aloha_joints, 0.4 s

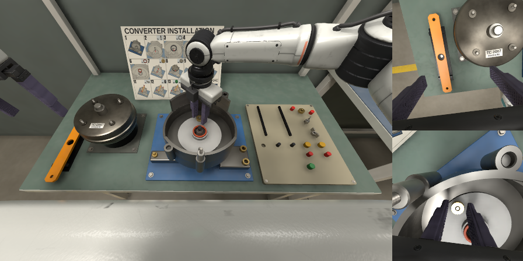R joints 93 11 -103 81 94 -78 114, 480 -14 79, 0 0 -100, -70 -71 0, 37. L joints 76 78 -58 104 92 -108 25, 399 435 213, 0 0 -100, -1 -100 0, 128. Torso joints 336. Base. Head 0 57. Camera 140 0 517, 54 0 -84, 0 -100 0
[1.328, 1.353, -1.014, 1.807, 1.598, -1.893, 0.435, 1.00, 1.619, 0.195, -1.791, 1.421, 1.649, -1.369, 1.993, 0.29, 0.336, 0.000, 0.000, 0.000, -0.002, 1.000]

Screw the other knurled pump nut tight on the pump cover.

[1.328, 1.354, -1.014, 1.807, 1.598, -1.892, 0.435, 1.00, 1.648, 0.201, -1.766, 1.431, 1.670, -1.404, 1.996, 0.29, 0.336, 0.000, 0.000, 0.000, 0.000, 0.999]
